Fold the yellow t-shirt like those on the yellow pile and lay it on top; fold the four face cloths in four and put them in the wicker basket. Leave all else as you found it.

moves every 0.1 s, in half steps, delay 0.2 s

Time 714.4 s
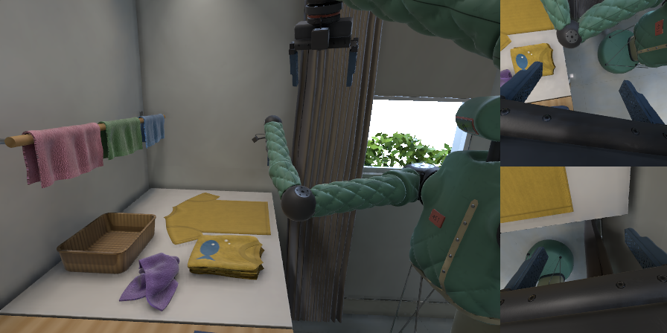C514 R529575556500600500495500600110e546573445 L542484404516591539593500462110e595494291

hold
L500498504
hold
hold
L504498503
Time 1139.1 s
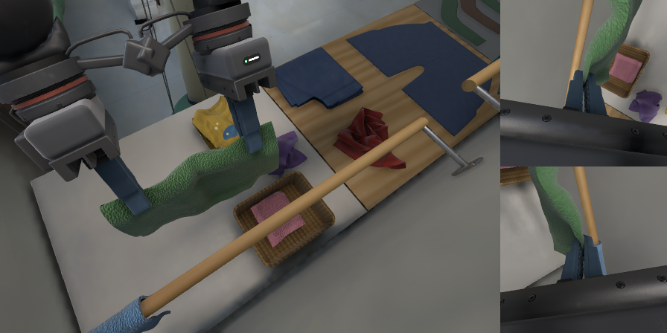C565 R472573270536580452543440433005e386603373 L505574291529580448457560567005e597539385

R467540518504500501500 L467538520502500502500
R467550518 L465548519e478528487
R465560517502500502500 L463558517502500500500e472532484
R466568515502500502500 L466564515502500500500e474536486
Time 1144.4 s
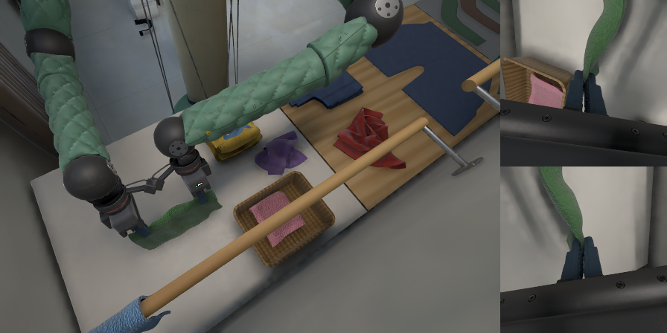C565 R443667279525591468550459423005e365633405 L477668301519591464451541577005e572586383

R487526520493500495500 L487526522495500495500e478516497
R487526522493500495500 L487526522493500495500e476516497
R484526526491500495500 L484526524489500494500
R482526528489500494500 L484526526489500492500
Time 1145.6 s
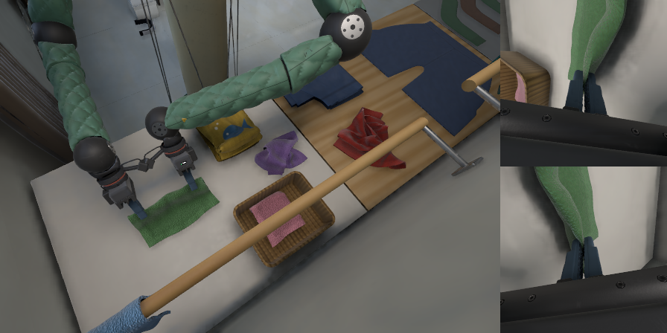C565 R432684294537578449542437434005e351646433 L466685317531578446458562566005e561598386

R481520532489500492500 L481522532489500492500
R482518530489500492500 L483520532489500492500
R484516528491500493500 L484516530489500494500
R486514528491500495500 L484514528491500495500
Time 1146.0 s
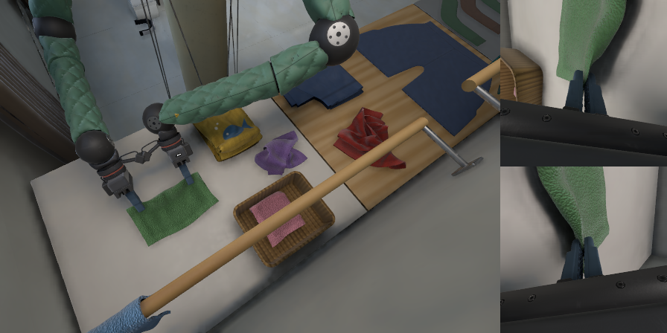C565 R429689300540573444539431439005e347648442 L463689322534573440461569561005e557602386

R486512526491500495500e494506529 L486512526491500495500
R486510524491500495500 L486510524493500495500
R489508523493500495500 L489508523493500495500
R491506521494500497500 L492504517493500495500
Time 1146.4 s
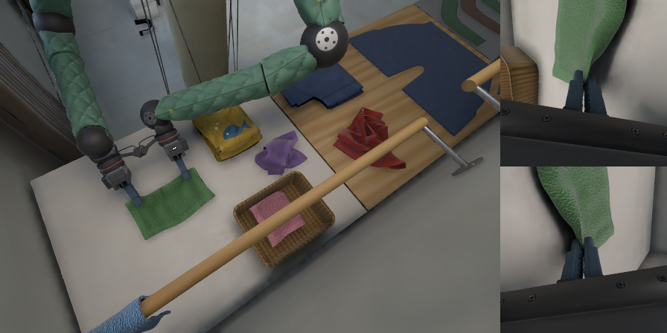C565 R425693306544567439536425444005e343650452 L459693328537567436464574556005e552607387

R496502512 L496502512
R499498504
R502498502498500500500
hold
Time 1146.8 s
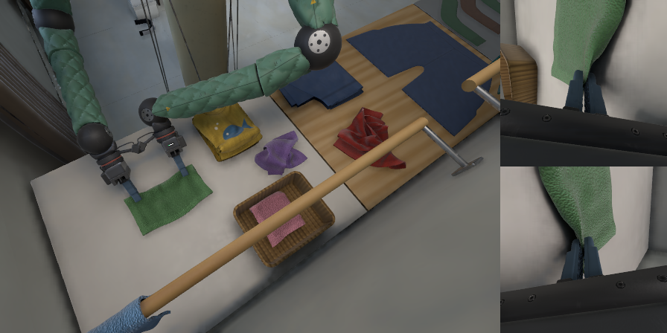C565 R423694308544565438535424446005e341650455 L457694330539564434466577554005e550608388

R502496502
hold
hold
R504496503
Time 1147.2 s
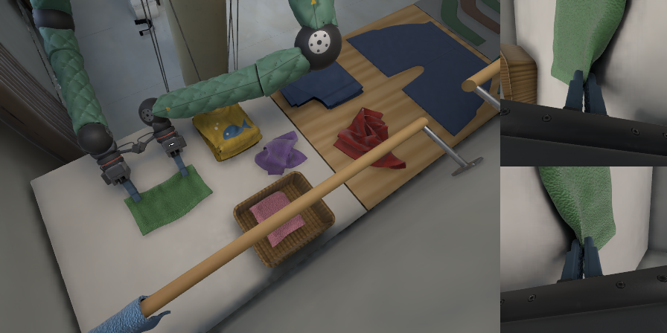C565 R423694308545564438535423446005e341650455 L457694330538564434466577554005e550608388

L504496503
hold
hold
hold
hold
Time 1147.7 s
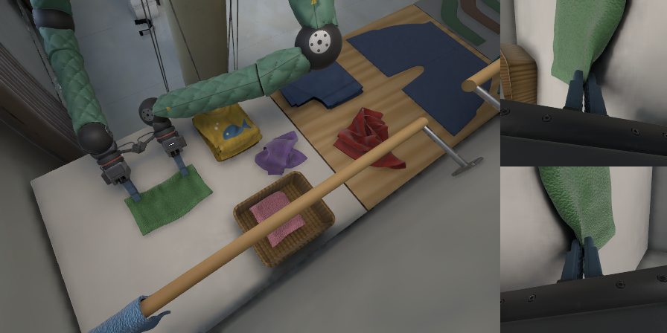C565 R424694308545564438535423446005e341650455 L458694330538564434465577554005e550608388

R504494501500500500510 L502496500500500500510
R504492499500500500519 L504492499500500500519
R507488495 L507488495
R507486495 L507486493e499490492
R507488497 Le497490492
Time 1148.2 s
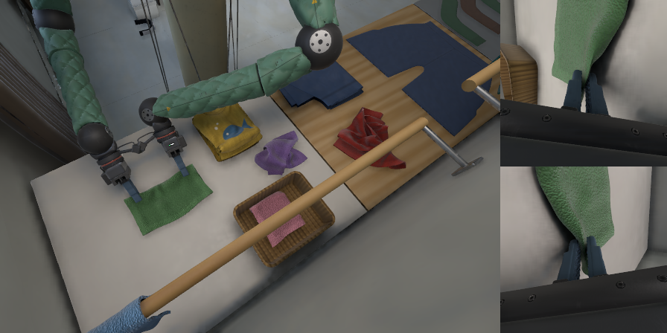C565 R424693308545564438535423446024e341650454 L458693330538565434465576555024e551607388

R502492500 L502492500
R497492508 L499492510
R492488515 L494488515
R489484521 L489486521
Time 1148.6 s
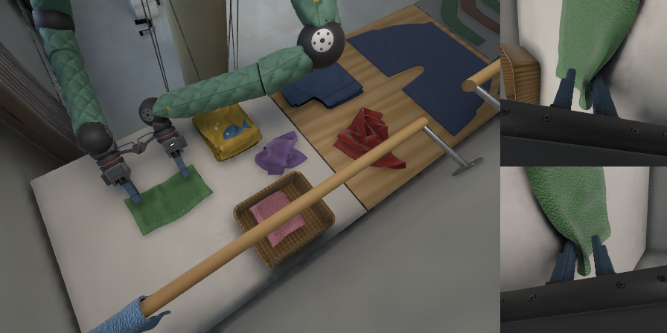C565 R425692307545564438535423446024e342650454 L458692329538564434466577554024e551606387

R486482524 L486482526
R486482526 L486482526
R486482526e490498513 L486482524
R491484523 L489484523
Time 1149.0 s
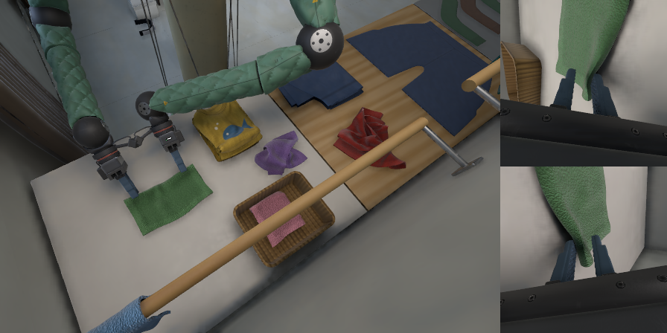C565 R422689311545564438535423446024e339649457 L456689333538564434466576554024e550607387

R493488519 L491486519
R496490512 L496490512
hold
hold
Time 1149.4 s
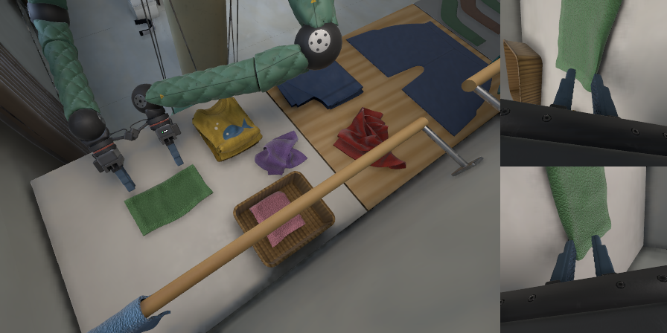C565 R420686315545564438535423446024e335649461 L453687337539564434466577554024e550607387

hold
R501492504504506501500 L505492495502506502500
R501486506506510501503 L508486487506510503503
R503482507508514499500 L513482482508514501500
R503482508508514499500 L513484480510516501504e524468485
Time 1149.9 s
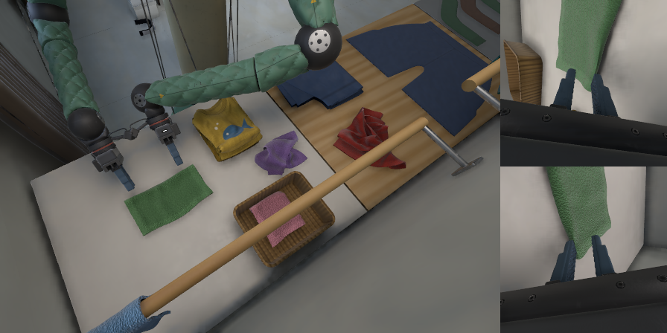C565 R419686316543565438533424444024e337650462 L454686336536565434467576556024e552605387

R503482508510516499500 L513484478512518504500e528464486
R501484508512518500504 L512482475512520504500
R505482509512520500500 L514482474512522504500
R505482509512520500500 L512482473512522504504
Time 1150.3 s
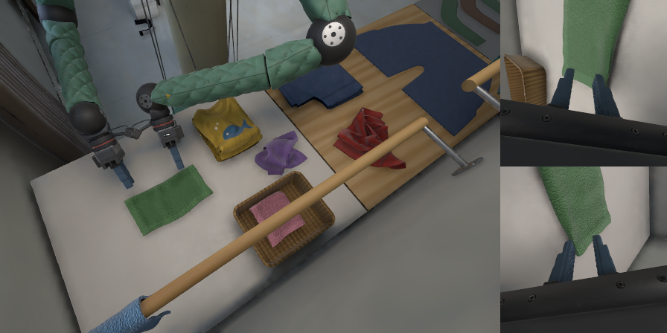C565 R419683317537569438526428436031e343653464 L456683332528571435472571565028e558598384

R505480509514522500500 L514482474514524504500
R505482509514522500504 L512482473514524504503
R507482509514522500500e554514487 L514482472514524504500
R507484509514524498500 L510484471516526504500
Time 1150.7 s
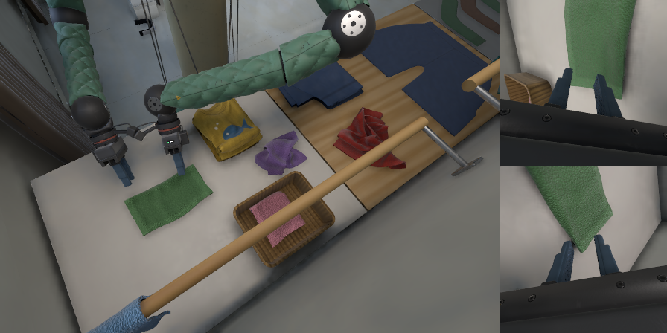C565 R420680318529574440517434427031e349655465 L458680327517576437481565574032e564593383

R509484509516524498500 L510484471516528504500
R507486509516524498505 L508486473516528504505e520454487
R507486509516526500500 L508488473516528504500
R507490511518526501503 L506490475518528505500
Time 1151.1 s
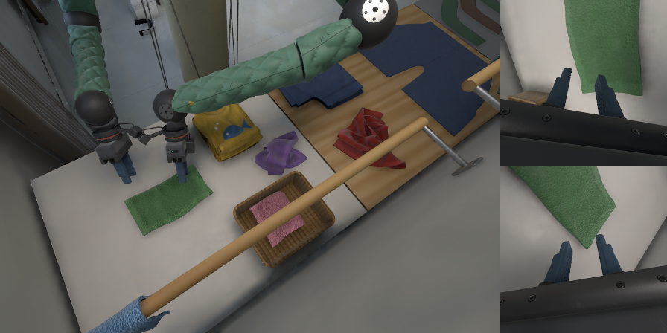C565 R421677320521580444504442418035e359658464 L460677320504583444494556582035e571585382

R509492509518526501500 L503492478518530505500
R509492509518526499500 L499488478518530505505
R509492509516526498500 L499492480516530504500
R507492509516526498505 L497494481516528504500
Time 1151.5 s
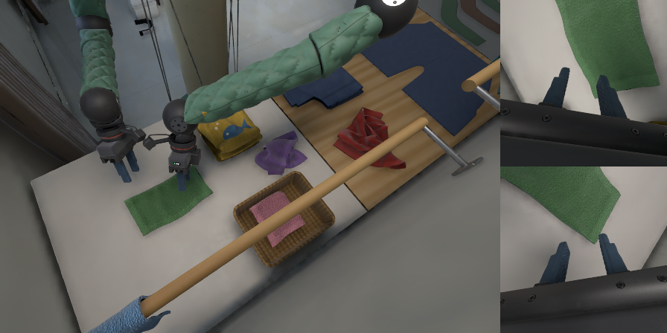C565 R423675321511587452488453413043e370659461 L461676315491589455510546588040e574576380

R508494511518528499500e562500472 L494494485518530505500
R509496509516528498500 L492494489518530503505
R511498510515528494500 L490494488518530501500
R513500508512526490504 L487498492516528498500
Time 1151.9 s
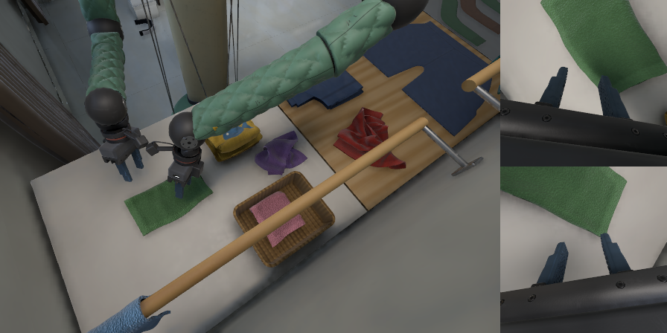C565 R425674323504592461470464411048e380660458 L461675310480593469528536589045e574569377

R517500506508526487500 L483500492516530498500e457490476
R520502505506526487500 L481502491515530496504
R524506501506526487500 L479502489515530496500
R524508499506526487504 L481506491515528494500
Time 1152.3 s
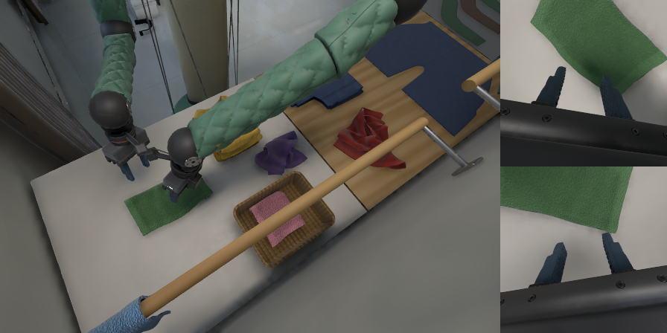C565 R429675324504595470449476417052e394660458 L458675307475596487549524584054e567563372

R524510499506524487500 L481508491515526496500
R525510497508524485500 L481510491515526496503
R523512495506524487500 L485514494515526496500
R521514495506524489503e531494482 L485512494513526496500
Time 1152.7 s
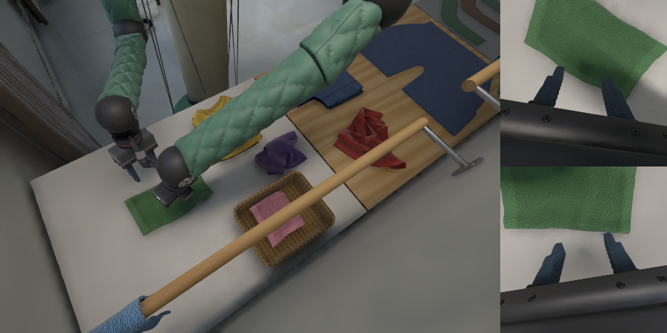C565 R434677324508596473433485427056e405659458 L455677305477597503565514575057e558566369

R519516497506522489500e519494480 L486514496513524496500
R513514494506520489500e501494478 L488514498511522495503
R511516493504518488500e495494477 L492516499511520495500
R507518493503514492500e487496478 L496518501509518495500
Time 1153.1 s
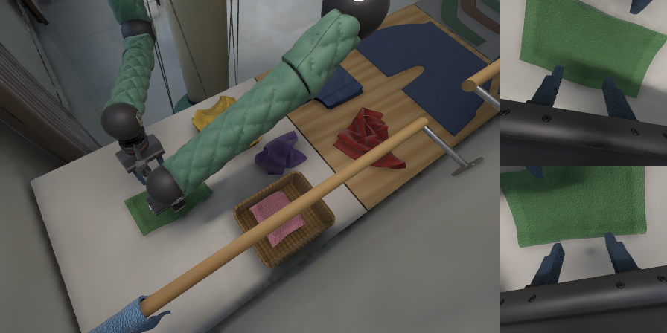C565 R438681322512596476421495439059e409658456 L452681303481597516578505562060e549570367

R507530495503508494500e475498478 L495530505
R505540495e477500481 L495540507502504498500
R503548494 L497550510
R503544496 L494546511e463536507
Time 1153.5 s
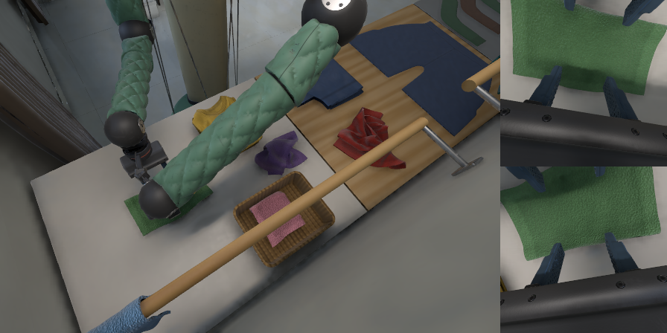C565 R440687320515596477416500446059e405659455 L451686303485596523584500554060e542575367

R500530498 L495532507
R500516500 L497516504
R498508502 L500506502
R497504504 L500504502
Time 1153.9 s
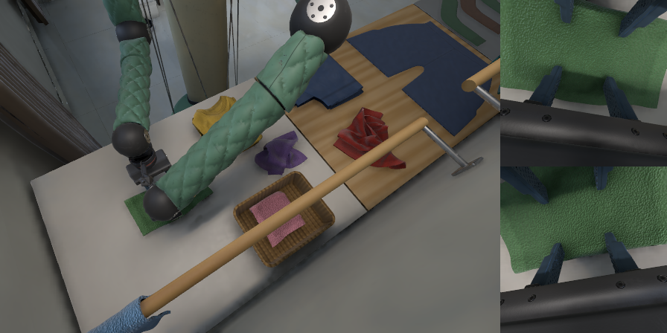C565 R441694319515596477416500446059e405659455 L450695305485596524584499554060e539578367

R500502502 L500502502
R500502502 L500502502
hold
hold
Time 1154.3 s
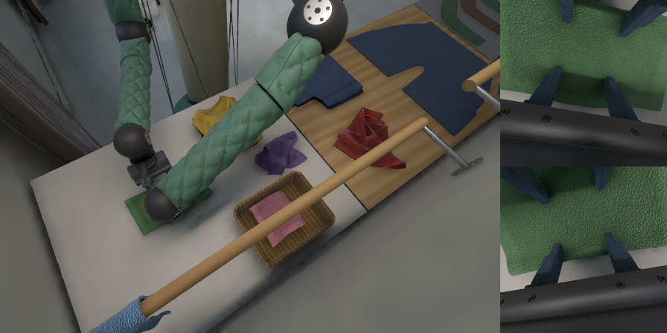C565 R441696319515596477416500446059e404659455 L450696304485596524584500554060e538580368

hold
R500500502500500500496 L500500502500500500495
hold
hold
hold
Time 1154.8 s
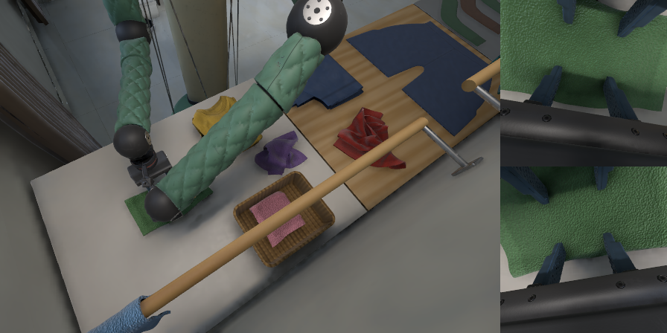C565 R441696319515596477416501446055e405659455 L450696304485596524584500554055e538580368

R498498502500500500495 L500500502498500500495
hold
hold
hold
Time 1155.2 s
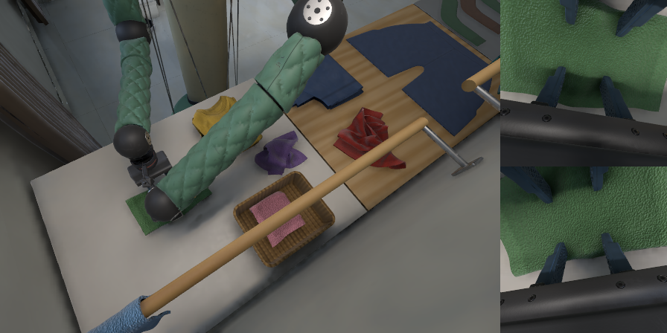C565 R441696319515596477416501446050e404659455 L450696304485596523584500554050e538580368

R500500502500500502495 L499500504500500500494
hold
hold
hold
R500498502500500498495 L500500502500500500495
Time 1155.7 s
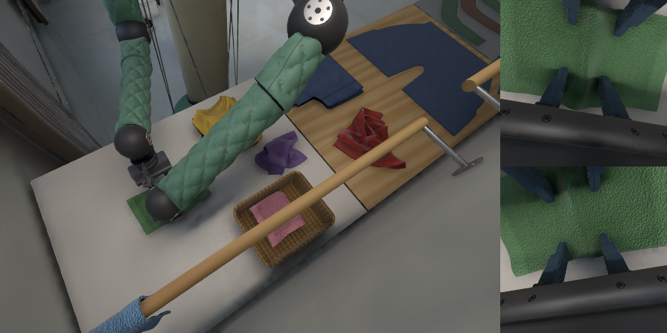C565 R441696319514596477416500446045e404659455 L450696304485596523584500554045e538580368

hold
hold
hold
R498500502498500500494 L500500502500500500495
hold
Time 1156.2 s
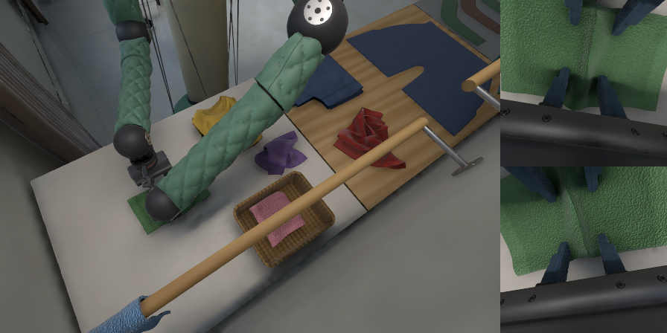C565 R441696319515596477416501446040e405659455 L450696304485596523584500554040e538580368

hold
hold
R500500502500500502495 L500500502500500500495
hold
